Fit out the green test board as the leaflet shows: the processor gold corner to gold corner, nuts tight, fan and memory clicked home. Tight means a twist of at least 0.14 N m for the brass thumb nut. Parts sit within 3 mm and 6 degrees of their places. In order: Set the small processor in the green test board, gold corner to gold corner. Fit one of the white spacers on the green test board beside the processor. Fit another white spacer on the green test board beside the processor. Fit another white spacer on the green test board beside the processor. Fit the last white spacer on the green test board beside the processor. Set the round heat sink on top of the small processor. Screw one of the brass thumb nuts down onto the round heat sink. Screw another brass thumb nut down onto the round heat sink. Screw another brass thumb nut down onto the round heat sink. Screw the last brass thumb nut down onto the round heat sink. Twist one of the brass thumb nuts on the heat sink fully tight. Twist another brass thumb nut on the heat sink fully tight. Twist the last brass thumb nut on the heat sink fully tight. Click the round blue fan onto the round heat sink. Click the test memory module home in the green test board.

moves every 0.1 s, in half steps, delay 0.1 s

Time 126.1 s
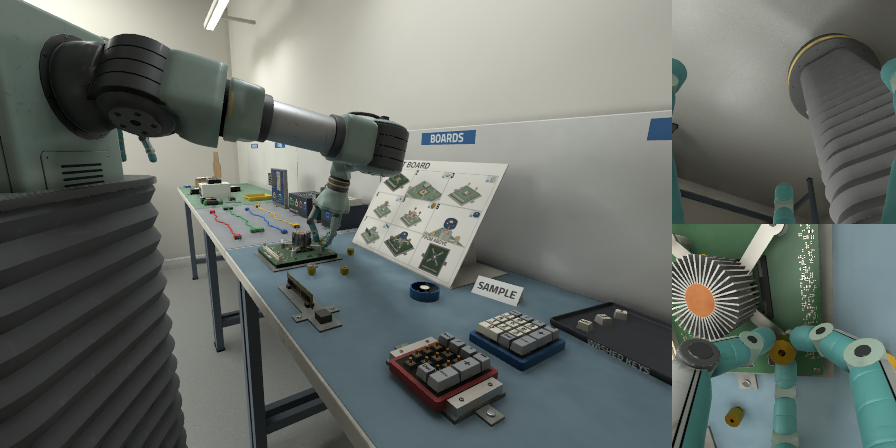C513 R493560475472596508593529476016t500484647i514506646m486509646e522498401 L364503466500600500600500499142t500582647i571459647m429459647e297452446

R497498496451662514500
R496498495451660514500m510492494
R496496495454660513500i490498496m511492494
R495496497453660515500
R495498497453662515500
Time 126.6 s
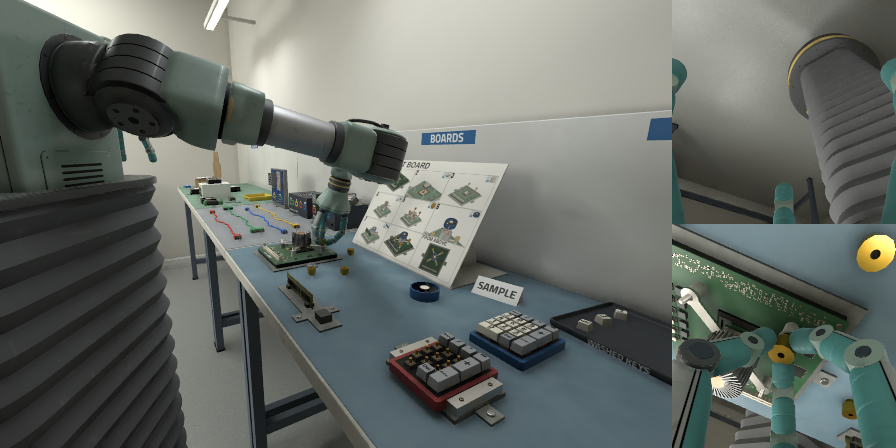C513 R493560475472596507520513403015t500485647i512506645m485508647e521501400 L364503466500600500600500499142t500582647i571459647m429459647e297452446

R495498497453662515500
R495498497451662514500m513491492
R495496497451662514500e488528505
R495496497453662515500
R494498499453660515500t500507497i489497495m512490492
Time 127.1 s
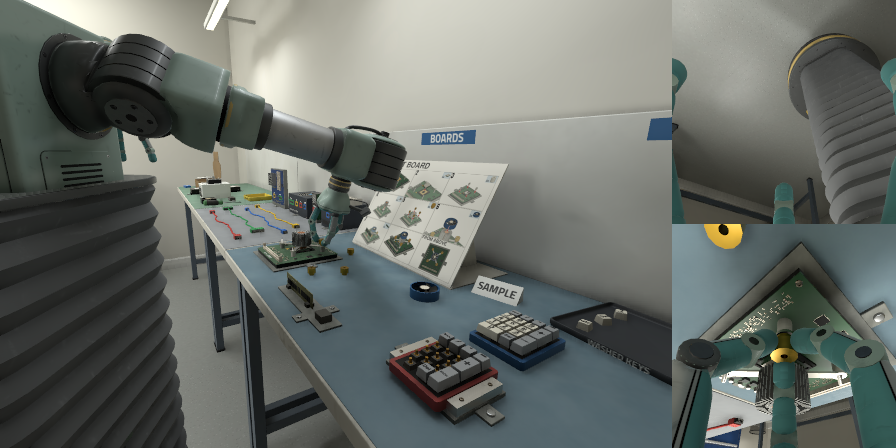C513 R493560475472596508425483436015t500486645i513507646m485509647e520505400 L364503466500600500600500499142t500582647i571459647m429459647e297452446

R494498499453660515500
R494498499453660515500
R494498499453662515500
R494498499454662513500
R496498500454662513500e479538509
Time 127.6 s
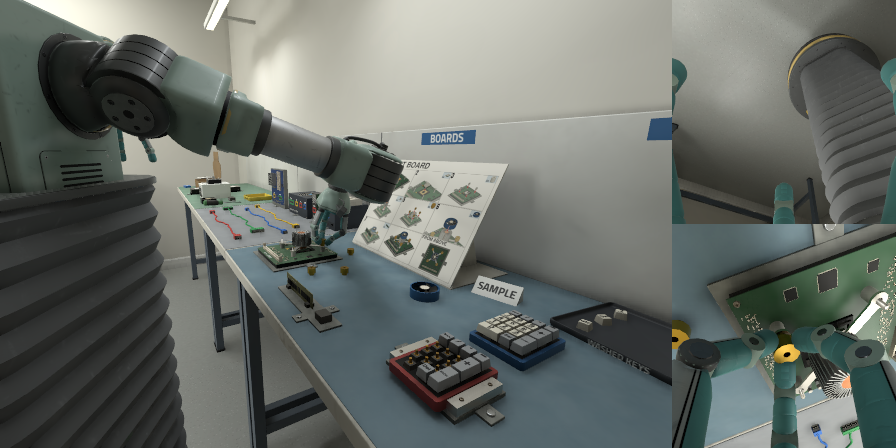C513 R493560474472596508412471538015t500486645i514508647m486509647e518509400 L364503466500600500600500499142t500582647i571459647m429459647e297452446

R496498500454660513500t500506498i487497494
R497498501453662515500
R497498501453662515500
R498498499458644513500
R498498499470602509500
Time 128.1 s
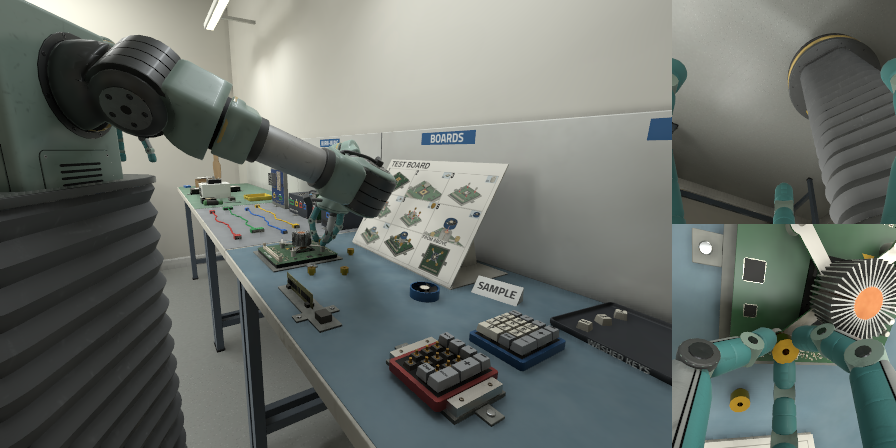C513 R493560475472596508495490599015t500485646i514507647m487508645e515516400 L364503466500600500600500499142t500582647i571459647m429459647e297452446

hold
hold
Rt500509496i486499494m509492496
hold
hold
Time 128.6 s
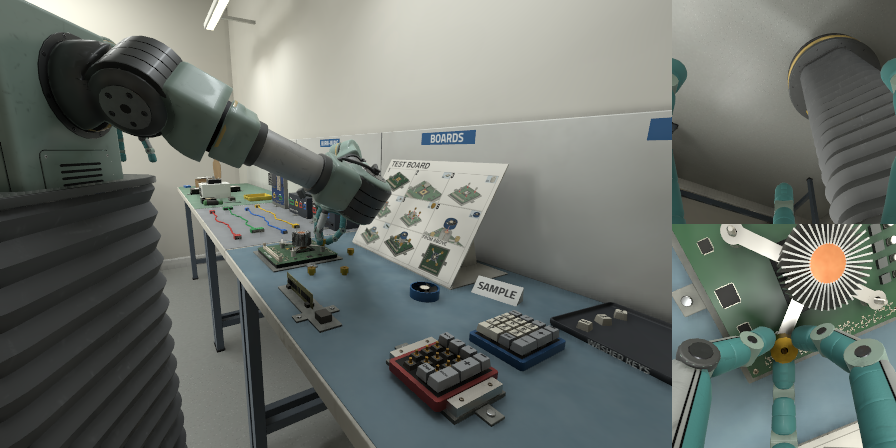C513 R493560475473596508538503592015t500484647i514507647m487507645e513518401 L364503466500600500600500499142t500582647i571459647m429459647e297452446

Rt500506497i491499496m506495497
R497496498503492499500t500501500i499499500m501499500
R497494498514454496500t500499500i501500500m499500500
R497494498527408492500t500497500i502501500m498501500e508486502
R497496496538368489500t500496500i503502500m498502500
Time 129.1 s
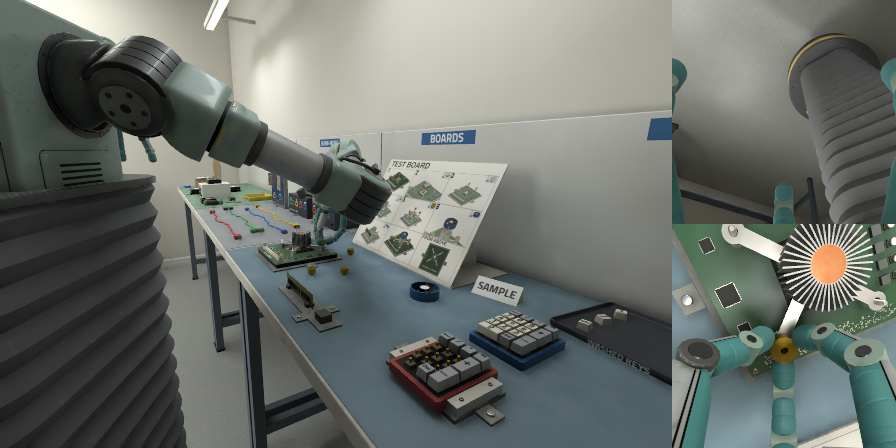C513 R493560475473596508534502594018t500483647i515507647m486508646e514518401 L364503466500600500600500499142t500582647i571459647m429459647e297452446

R499496497545348489500m498502500
R499496497545342489500t500498500i502501500
R498496499546340487500m500500499
R499496497546340487500i502501500m501499500
R499496497548340488500m500500501
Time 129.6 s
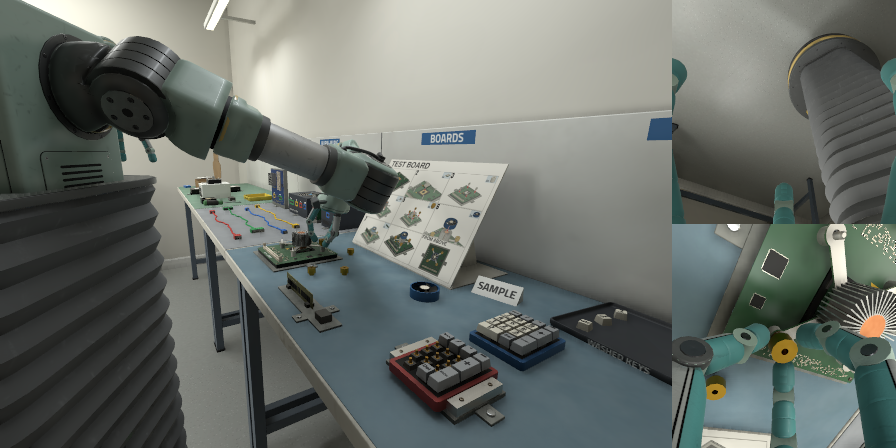C513 R493560475472596508446477581024t500479647i518509647m483509645e517513400 L364503466500600500600500499142t500582647i571459647m429459647e297452446

R499496497548340488500m499501501
R497496496548340488500i500501500
R497496498549338486500t500500499i499501499
R497496498547338485500
R497496498547338485500
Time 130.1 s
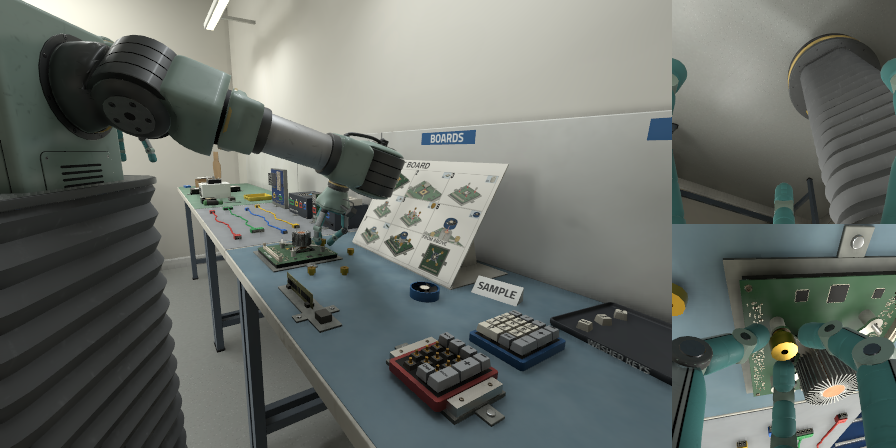C513 R493560475471595508405472486026t500479647i519510647m483510646e519507400 L364503466500600500600500499142t500582647i571459647m429459647e297452446

R499496497546340487500
R499496497548340488500
R499498497548340488500
R497496498548338488500
R499498497549338486500
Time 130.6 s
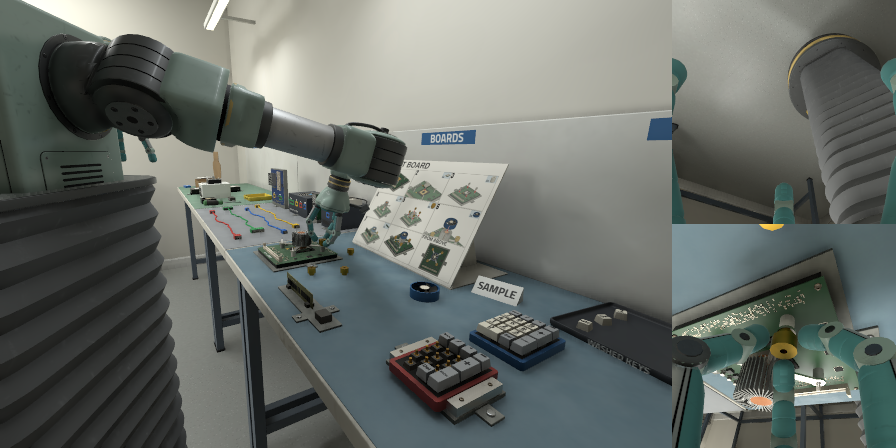C513 R493560475471596507467497406025t500479646i518511646m483510646e520502400 L364503466500600500600500499142t500582647i571459647m429459647e297452446

R499496497549338486500
R499496497549340486500
R497496496547340485500
R497496498547340485500
R497496498546338487500
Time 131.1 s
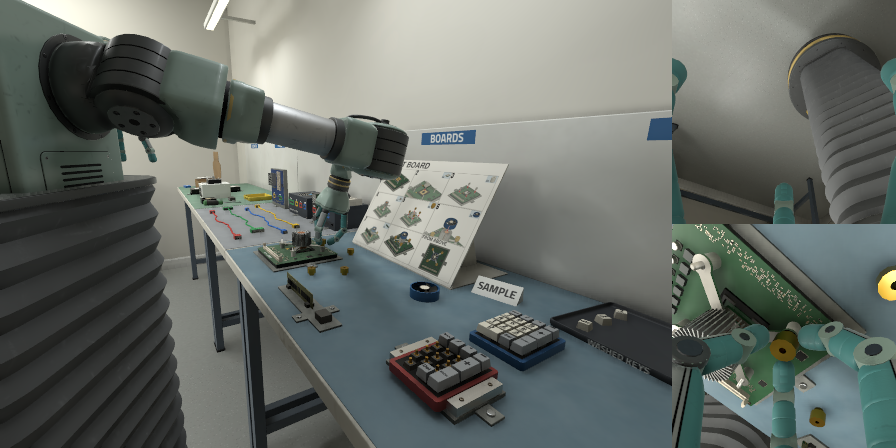C513 R493560475472596508565525428025t500479646i518511646m483510646e521499400 L364503466500600500600500499142t500582647i571459647m429459647e297452446

R498496499546338487500
R499498497548338488500
R499498497548338488500
R499498497548338488500
R499496497546346487500
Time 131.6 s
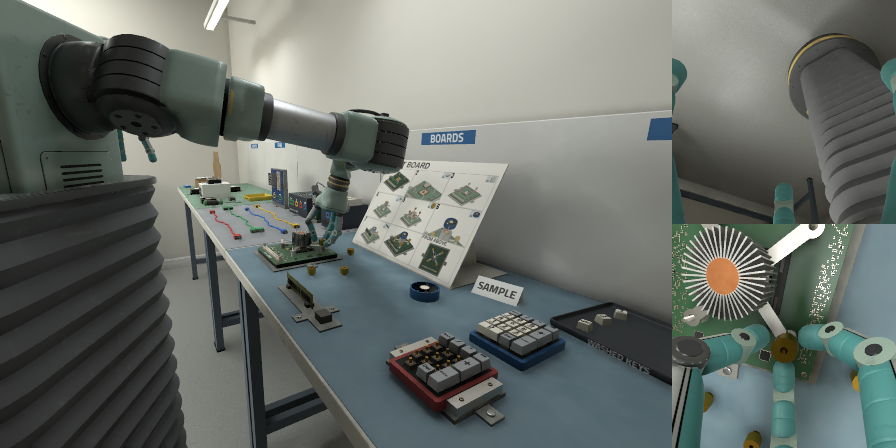C513 R493560475472596508592525529025t500479646i518511646m483510646e522496401 L364503466500600500600500499142t500582647i571459647m429459647e297452446

R498496499534386489500
R497496498520432493500
hold
hold
hold
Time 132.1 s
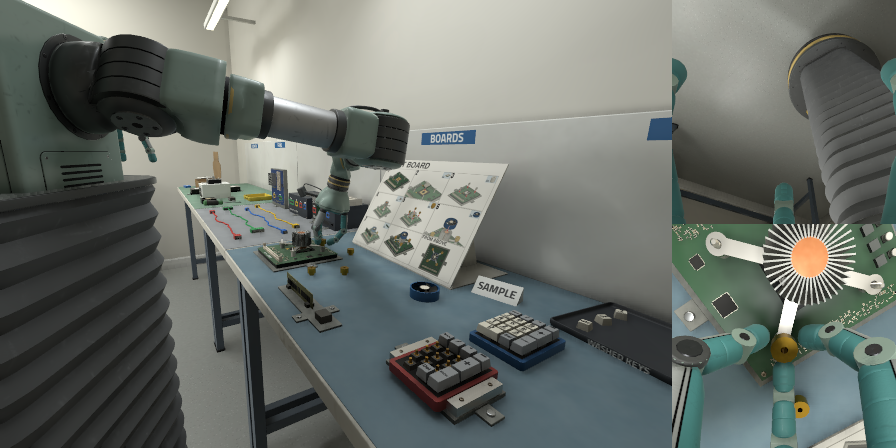C513 R493560475472596508551508585025t500479646i518511646m483510646e522495401 L364503466500600500600500499142t500582647i571459647m429459647e297452446

hold
R499498497t500503500i497498500m503499500
R499500497t500504500m503498500
R499502497t500504500i496498500m503498500
R498502499499508502500t500504500i496498500m504498500
R498502499486546504500t500504500i501500500m499500500
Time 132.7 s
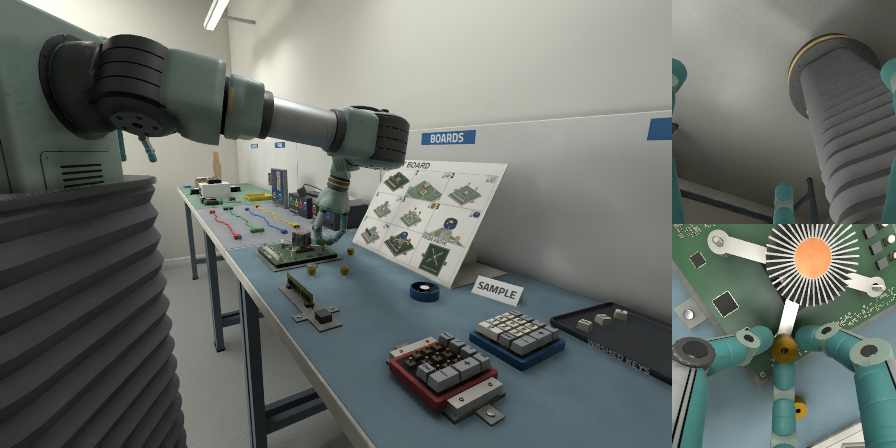C513 R493560475472596508550507586020t500482646i516509647m485509646e522495401 L364503466500600500600500499142t500582647i571459647m429459647e297452446

R497500498473592508500t500501499i498498498m502499499
R497500498462630511500t500504498i493496497m506496497e493520505
R497498498456650512500t500507496i489494494m510493494
R497496498454656513500t500505497i493497497m507494496
R497496496454660513500t500506497i493497497m507494496
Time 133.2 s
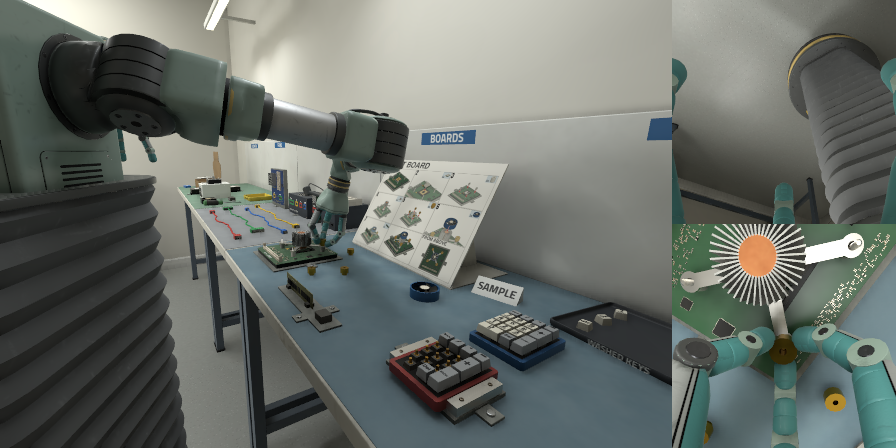C513 R493561475472596508587521545016t500484646i514507646m486509646e522497401 L364503466500600500600500499142t500582647i571459647m429459647e297452446

R497496498454660513500t500507497m507493496
R497496498454662513500
R497496498454662513500i493498497
R497496498451662514500t500508496i492497497m507492495
R497496498451662514500m508491495
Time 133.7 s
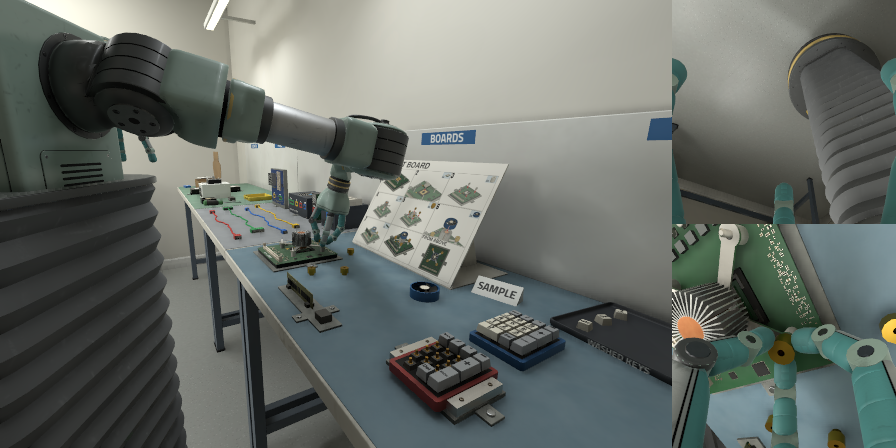C513 R493561475472596508577527442016t500483646i513507645m487509646e521500400 L364503466500600500600500499142t500582647i571459647m429459647e297452446

R497498498453662515500
R497498498454662513500
R497498498454660513500
R497496498454660513500
R497498498453662515500e490528506
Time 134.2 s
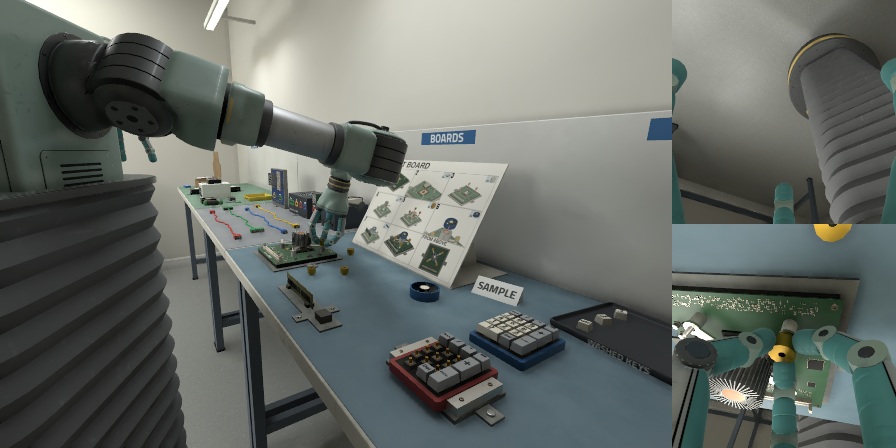C513 R493561475472596508484503401015t500484645i513509645m486508646e520502400 L364503466500600500600500499142t500582647i571459647m429459647e297452446

R498498499453662515500
R498498499453662515500i492494496
R497498498451662514500t500506498m509490494
R497498496451662514500
R497498498451662514500
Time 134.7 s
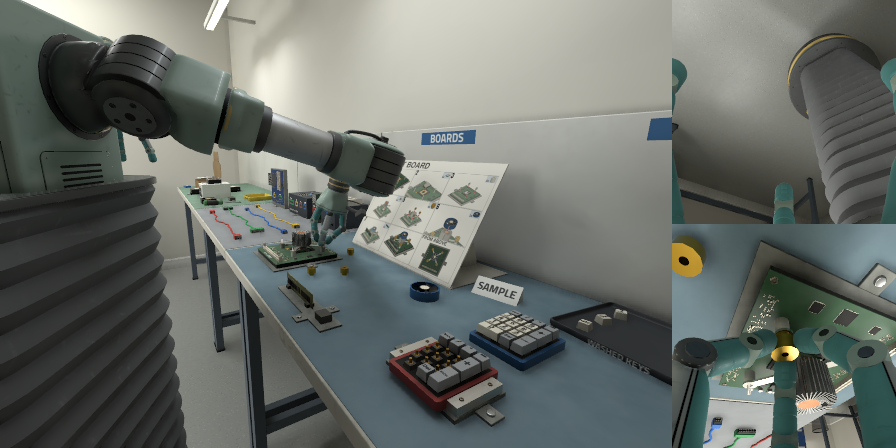C513 R493561475472596508409476468016t500485645i514509646m486509646e519507400 L364503466500600500600500499142t500582647i571459647m429459647e297452446

R497498496453660515500
R497498496453660515500e483536506
R497500496454660513500
R497500498453662515500
R497500496451662514500
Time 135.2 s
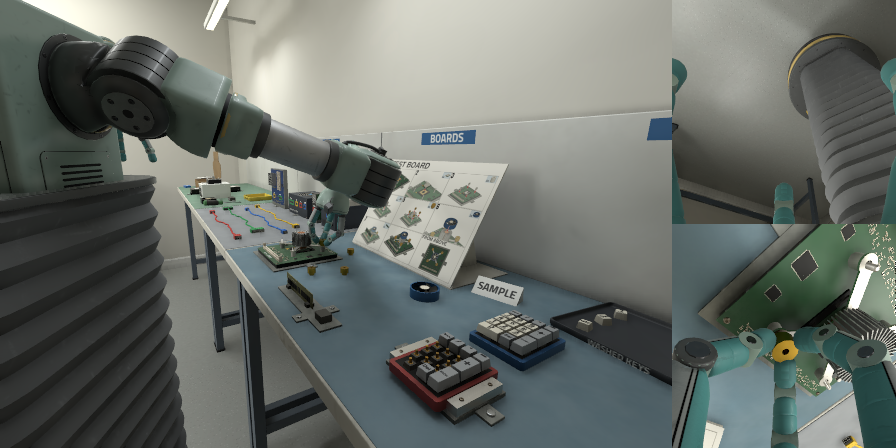C513 R493560475472596508432474569015t500485645i514509647m487508646e517512400 L364503466500600500600500499142t500582647i571459647m429459647e297452446

R497500496453662515500
R497500496454654513500m506491496e475536511
R497500496465614510500
R496498495478570506500
hold
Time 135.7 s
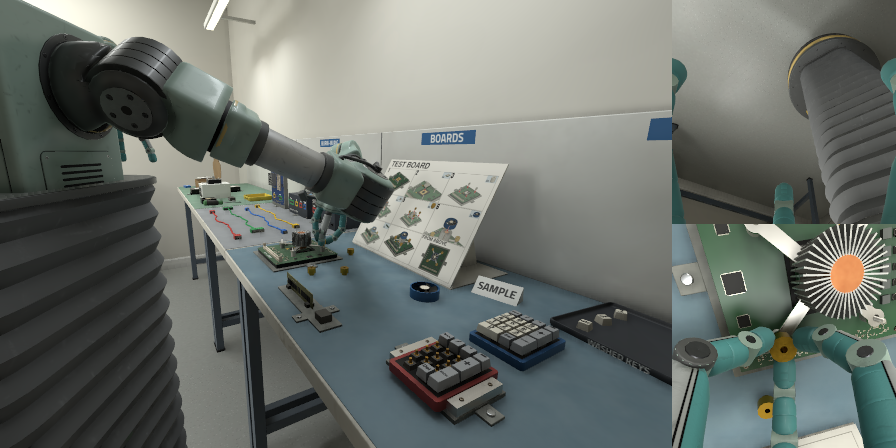C513 R493560475472596508525499597015t500483646i514508646m488507645e514518401 L364503466500600500600500499142t500582647i571459647m429459647e297452446

hold
hold
Rt500509496m504492497
Rt500507497i493496496m503494498
R496496495t500502499i498499499m501498499
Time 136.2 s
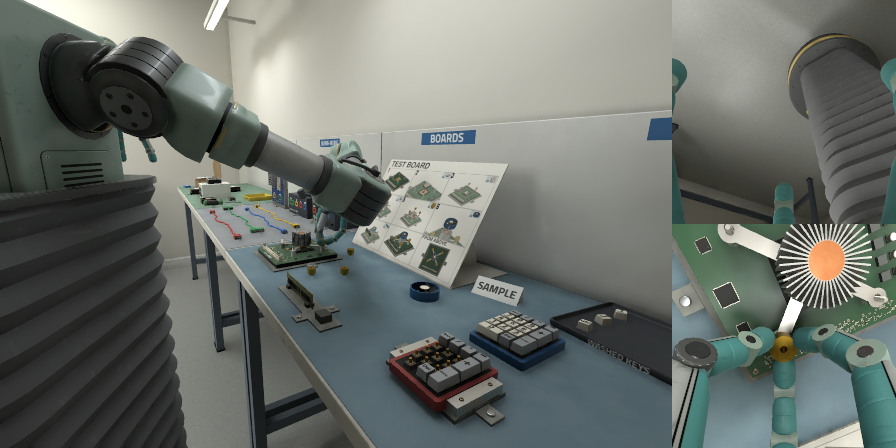C513 R493560475472596508539503592015t500483646i514508646m488508645e513519401 L364503466500600500600500499142t500582647i571459647m429459647e297452446

R495494497503490499500t500499500i501500500m499500500
R497494498514452496500t500497500i502501500m498501500
R497494498527408492500t500497500i502501500
R499494497538370489500m499500500
R499496497544352488500
R499496497546344487500i501500500e513472501
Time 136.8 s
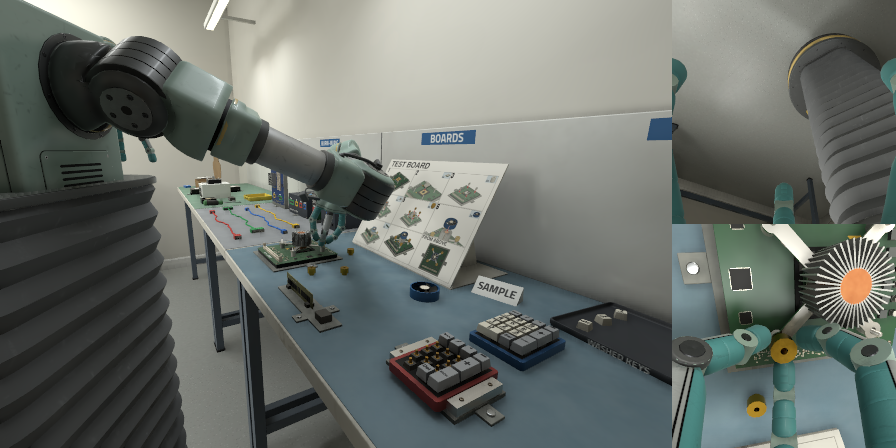C513 R493560475472596508495490599022t500480646i516510647m485509645e515516401 L364503466500600500600500499142t500582647i571459647m429459647e297452446

R497498496546342487500
R497496496546342487500
R497496498546342487500i501501500
R498496499546342487500
R499496497546342487500
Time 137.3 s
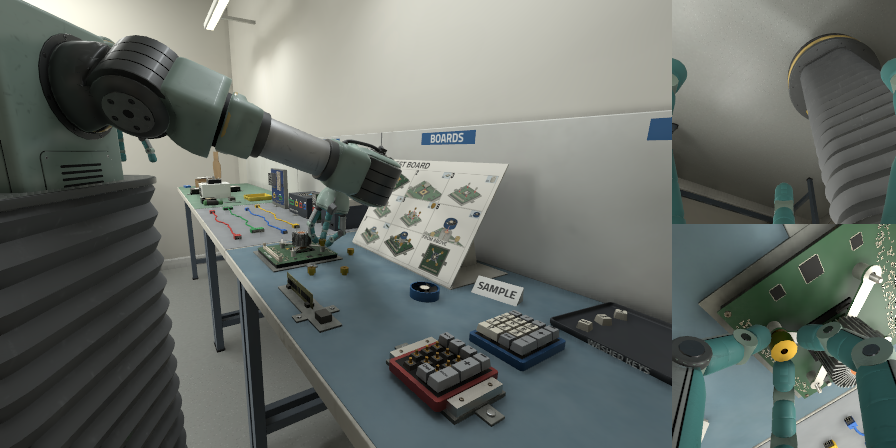C513 R492560475472596508414471541023t500480646i517510647m484509645e518511400 L364503466500600500600500499142t500582647i571459647m429459647e297452446

R499496497546342487500m500501500
R499496497546342487500t500499500m498501501
R497496498546342487500
R497496498546342487500
R499496497546340487500
